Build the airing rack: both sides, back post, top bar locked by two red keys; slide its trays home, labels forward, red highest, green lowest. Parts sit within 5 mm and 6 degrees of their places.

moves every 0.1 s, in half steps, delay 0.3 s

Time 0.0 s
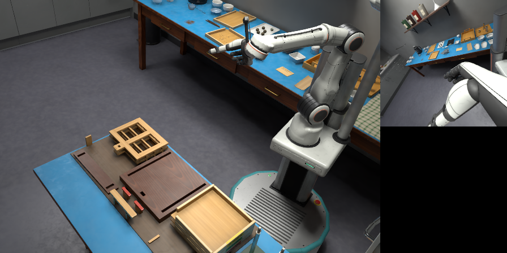C541 R555698610427549548566531568136t521485675i530648677m506649678r482650673l460647646e677663587

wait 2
Ri501500500m501500500r500485502l500497502
Ri503500500m502500500r501441491l502469509
Ri503500500m503500500r502417458l509424494
Rr503431425l510415454
Rr502470436l506447436
Rl501486452
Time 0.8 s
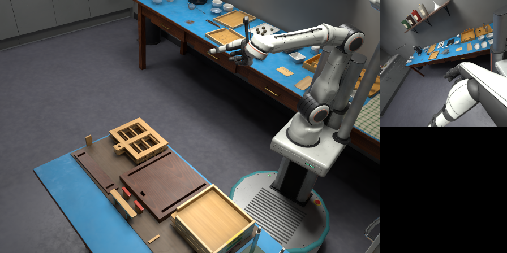C541 R555698610427549548566531568136t521485675i533648677m508649678r483587660l464607655e677663587

Rr501500492l500501482
Rr501500497l501500495
R500494500l501500497
R500482500e500482500
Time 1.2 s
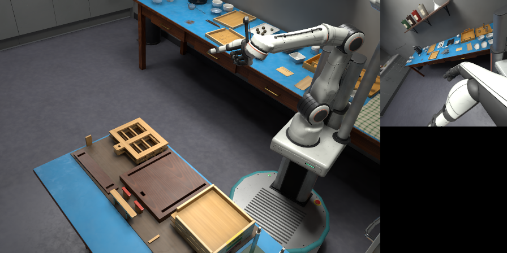C541 R555698610427549548566531568136t521484675i533648677m509649678r486557596l469554590e677663587

R500466500l501501498e500464500
R500454500l501501498e500456500
R500448500e500458500
R500448500l500501499e500458500
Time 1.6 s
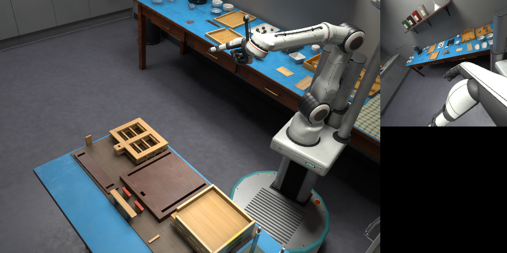C541 R555694610427549548566531568136t521484675i533648677m509649678r486557594l470554587e677659587

R500458500e500458500
R500460500e500458500
R500460500e500458500
R500464500e500458500
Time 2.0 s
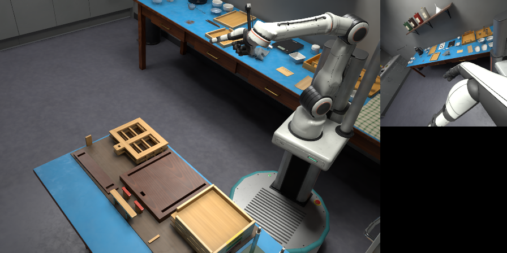C541 R555684610427549548566531568136t521484675i533648677m509649678r486557594l470555585e677650587

R500476500e500464500
hold
hold
hold
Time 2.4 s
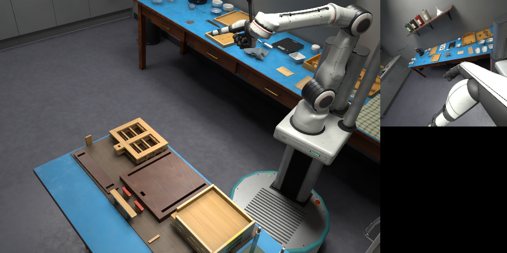C541 R554676610427549548566531568136t521484675i533648677m509649678r486557594l470555585e677641587

hold
hold
B501499500
B507494500
B517486500
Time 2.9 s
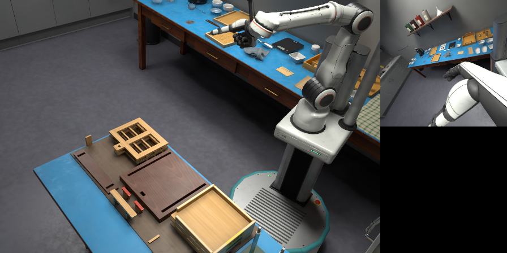C541 R554676610427549548566531568136t521484675i533648677m509649678r486557594l470555585e677641587

Ri501500500 B527477500
B536469500
B542464500
R496500499 B545461500
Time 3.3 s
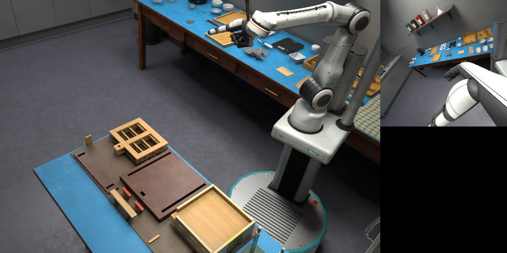C541 R547676608427549548566531569136t521484675i533648677m509649678r486557594l470555585e669641586

B546461500
B544463500
B540466500
B534471500
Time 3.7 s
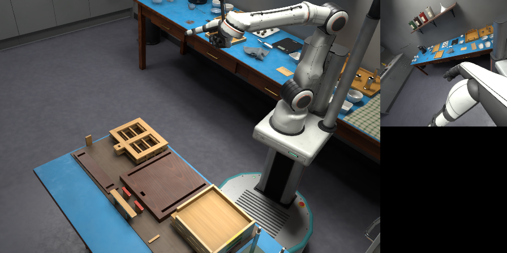C541 R521676603427549548566531568136t521484675i534648677m509649678r486557594l470555585e643641581

B527478500
B516487500
hold
hold
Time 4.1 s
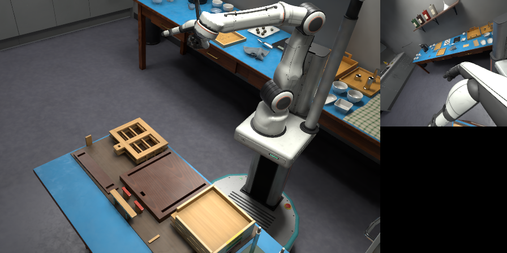C541 R500677599428549548566531568136t521484675i534648677m509649678r486557594l470555585e624641576

hold
hold
hold
R492512491t500503501i500494501m500497500
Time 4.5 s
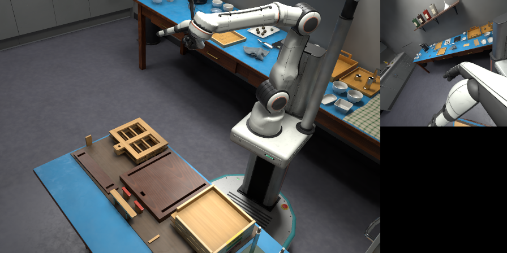C541 R500676599427549548566531568136t521484675i534648677m509649678r486557594l470555585e622641576

R483528482498500499500t500509501i500488501m500491500
R472550471493500490500t500512501i500486500m500488500
R464566465489498482500t500511500i500489500m500488500
R459580462488498476500t500511500i500489500m500488500
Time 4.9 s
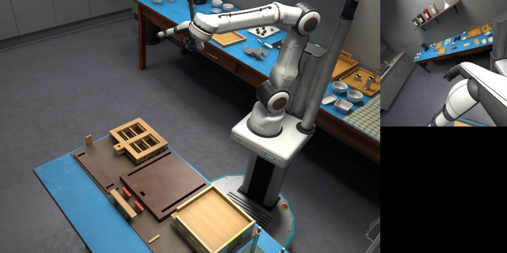C541 R498679597427550548566531568133t521488676i534641678m509645678r486557594l470555585e620641575

R457584460486496475500t500512500i500487500m500488500
R457584458484496475500t500513500i500488500m500488500
R458586459484496478500t500512500i500488500m500488500
R457586460484496478500t500511500i500488500m500488500
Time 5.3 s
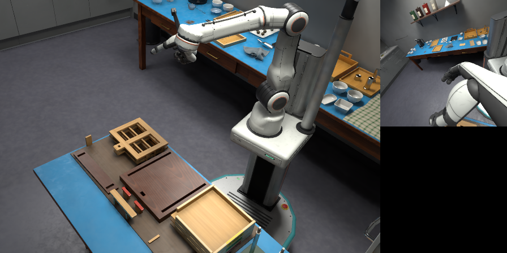C541 R489697588437565542570526566101t521504677i534624678m509629678r486557594l470555585e604641570

R457586460485496476500t500510500i500488500m500488500
R457588460485496476500t500510500i500488500m500488500
R457586460484496478500t500510500i500488500m500488500
R457588460484496478500t500510500i500495500m500488500
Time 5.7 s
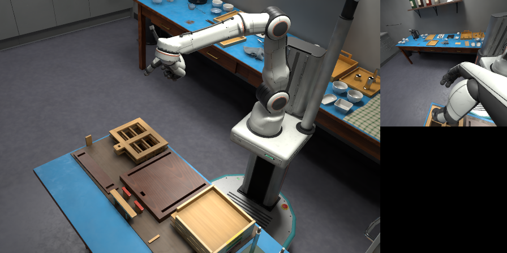C541 R480717578450580533574520565071t521519677i534609678m509613678r486557594l470555585e586644564

R458588463484496478500t500510500i500495500m500494500
R457590460484496478500t500510500i500497500m500495500
R456590462484496478500t500502499i500496499m500497499l500500499
R456592462482496477500t501513497i499491498m500490497r500501497l500500497
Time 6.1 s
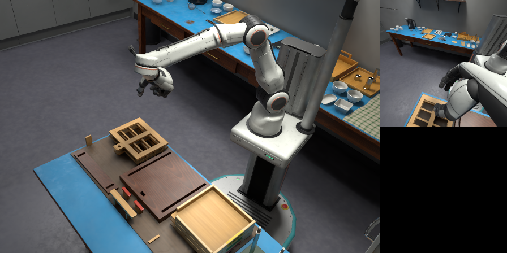C541 R472737569464590524576513564046t521531677i534598678m509599678r486557594l470555585e567653558

R459590464482496477500t500502500i500499500m500498500r499500500l501500500
R459592464482496477500t500509499i499497500m500497500r500500499l500500499
R461588468484496478500t499495502i500504501m500504502r500500502l500500501
R464586471484496481500t499497501r500500501l500500501
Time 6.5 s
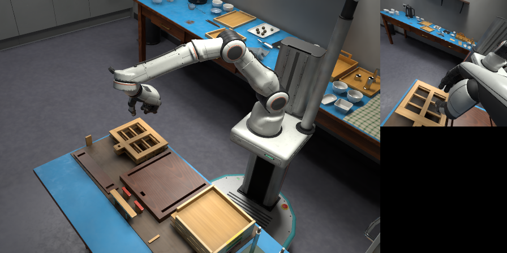C541 R463758559482598512577506564028t522542675i533591677m509592676r486557592l470555583e548669554

R469586474486496482500
R479568484492498491500
R490550493
R497520498498498503500
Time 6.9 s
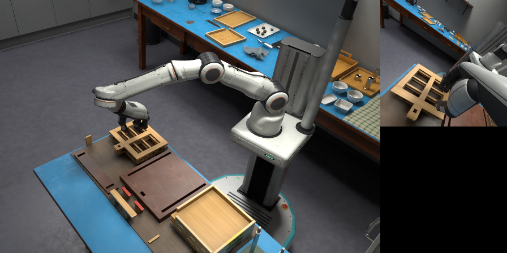C541 R456778552499600502576499565035t521538677i533594678m509595678r486557594l470555585e532693551

hold
hold
hold
R502498501
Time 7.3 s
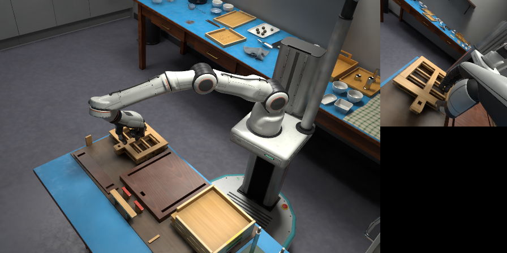C541 R454785550500600500575500566035t521538677i533595678m509595678r486557594l470555585e530698551

hold
R504496501
R506496502
hold
hold
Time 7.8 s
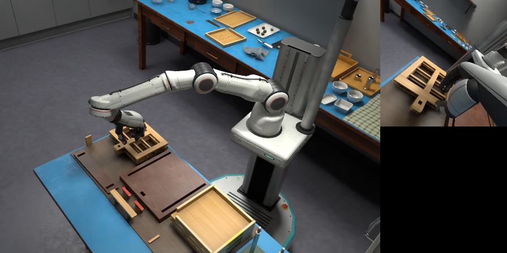C541 R454785551500600500575500566035t521538677i533595678m509595678r486557594l470555585e530698551

hold
R498510499
R495524496
R492538497
R492544497
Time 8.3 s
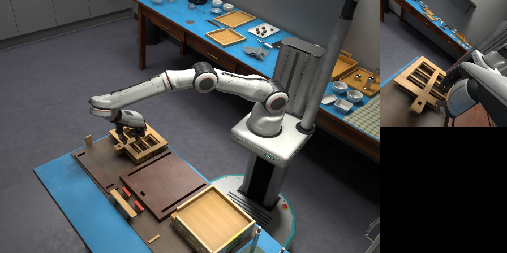C541 R454785551500600500575500566035t521538677i533595678m509595678r486557594l470555585e530698551

R497544498
R498536499499500502500
R500524500
R502516501
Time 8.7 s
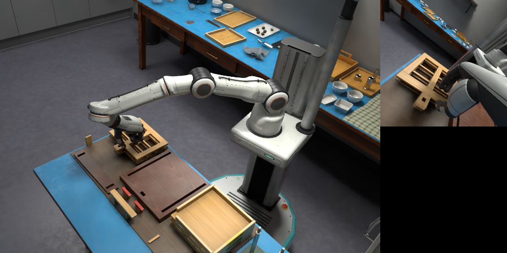C541 R452794550500600500575500566035t521538677i533595678m509595678r486557594l470555585e527706550

hold
hold
hold
hold
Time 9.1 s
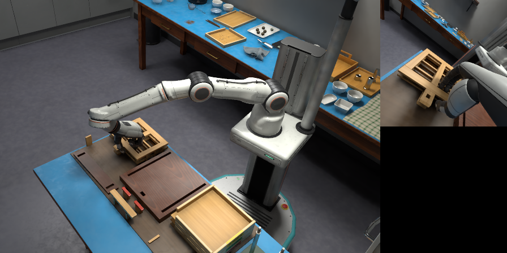C541 R452799550500600500575500566035t521538677i533595678m509595678r486557594l470555585e527709550

Rt500503500i500498500m500497500
Rt500509500i500492500m500491500
Rt500505500i500495500m500496500
Rt501507498i500498499m500497498r500500498l501500498
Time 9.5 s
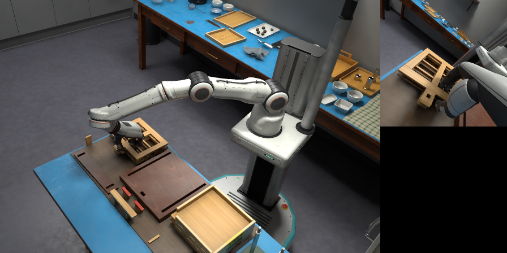C541 R452799550500600500575500566034t521539677i533594678m509595678r486557594l470555585e527708550

Rt502518493i499494497m500494495r500500496l501500496
Rt504531488i498487495m499487493r500500496
Rt503530488i498485495m499486494r500500496l501501496
Rt503530489i498483495m499484494r500500496l501501496
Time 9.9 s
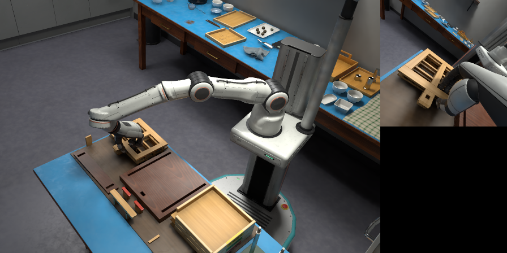C541 R452799550500600500575500566022t522547675i533590677m509590677r486557592l470555583e527708550

Rr500500496
Rt503530488r500501496l500501497
Rt503531488r500501496l500501497
Rl502497500
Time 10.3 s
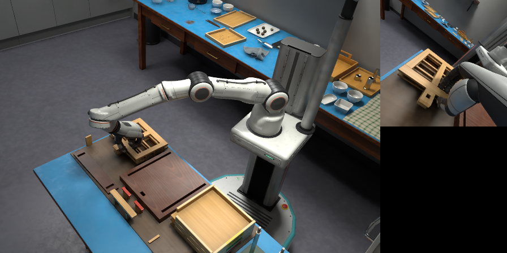C541 R452799550500600500575500566020t521548675i534589677m508589676r486557587l470556578e527708550

Rl502497501
hold
hold
hold
hold
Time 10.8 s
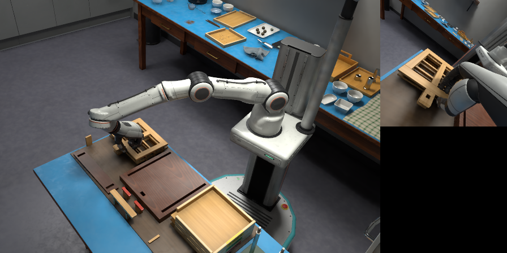C541 R452799550500600500575500566020t521548675i534589677m508589676r487557583l471555576e527708550

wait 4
R505490504496500505500
R506482505491500508500
R510470507485500516500
R514462508480500523500
R517452510476500525500
R517450510474500528500
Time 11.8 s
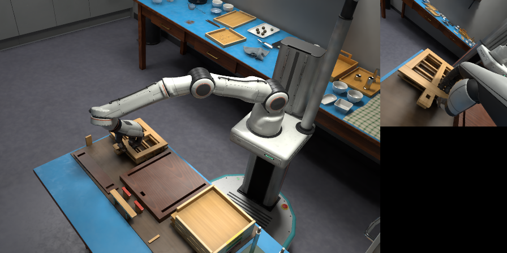C541 R452797550495600496575506566020t521547675i534589677m508589676r487557583l471555577e530697552

R516446512473500530500
R519440512472500531500
R518432513468500536500
R518432513469488532500
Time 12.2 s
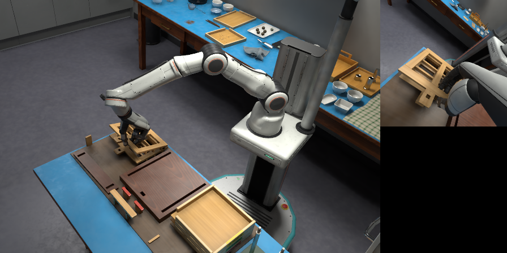C541 R454788551475594478571534562020t521548675i534589677m508589677r487557583l471555577e544671560

R516436509471472528500
R510448503477458520500
R507462500484450511500
R505470496491446506500
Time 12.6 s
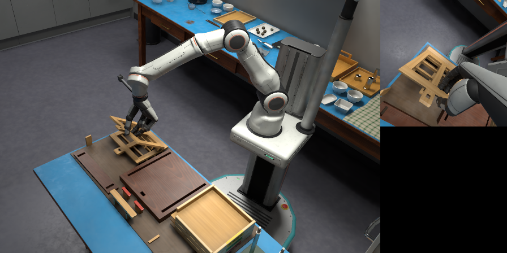C541 R456773552455577455555564554020t522548675i534589677m508589677r487557583l471555577e563654569

R504472491492442504500
R504472488492442504500
R505476486493442502500
R508474483494442501500
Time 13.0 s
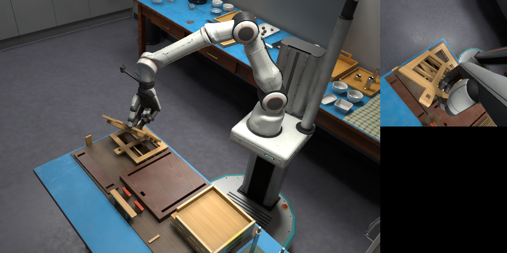C541 R458764551471567432527574561020t522548675i534589678m508589677r487557583l471555577e565653572

R509474482497444500500
R508474479499444502500
R509474474499442502500
R510476473499442502500
